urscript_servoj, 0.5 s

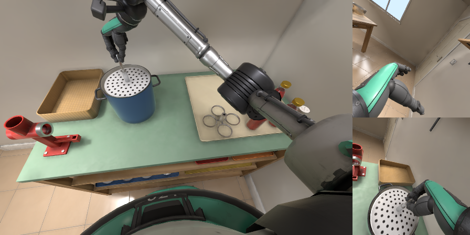R joints 71 4 -46 75 53 -79 4, 564 102 281, -2 9 -100, 66 75 6, 0, tips 14 41 124, 25 55 127, 6 49 123, -10 42 56, -22 42 51. L joints -33 13 49 139 -15 -61 127, 277 613 256, 83 45 -32, 48 -88 -1, 96, tips 15 12 123, 21 -106 124, 4 -106 125, -13 -107 122, -28 -104 102. Torso joints 299. Base. Camera 104 -13 543, 56 -11 -82, -18 -98 1
servoj([1.2342, 0.0662, -0.8055, 1.3091, 0.9288, -1.3820, 0.0704]) # right
rq_move(255) # right
set_thumb([0.014, 0.041, 0.124]) # right
set_index([0.025, 0.055, 0.127]) # right
set_middle([0.006, 0.049, 0.123]) # right
set_ring([-0.010, 0.042, 0.056]) # right
set_little([-0.022, 0.042, 0.051]) # right
servoj([-0.5696, 0.2272, 0.8565, 2.4342, -0.2666, -1.0645, 2.2212]) # left
rq_move(0) # left
set_thumb([0.015, 0.012, 0.123]) # left
set_index([0.021, -0.106, 0.124]) # left
set_middle([0.004, -0.106, 0.125]) # left
set_ring([-0.013, -0.107, 0.122]) # left
set_little([-0.028, -0.104, 0.102]) # left
set_torso([0.299])
set_base([0.000, 0.000, 0.0000])

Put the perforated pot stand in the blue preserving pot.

servoj([1.0486, 0.0996, -0.8681, 1.3066, 0.8524, -1.2046, 0.0166]) # right
set_thumb([0.016, 0.051, 0.120]) # right
set_index([0.022, 0.046, 0.123]) # right
set_middle([0.006, 0.048, 0.122]) # right
set_ring([-0.010, 0.043, 0.056]) # right
set_little([-0.021, 0.041, 0.051]) # right
servoj([-0.5704, 0.2263, 0.8572, 2.4348, -0.2660, -1.0640, 2.2214]) # left
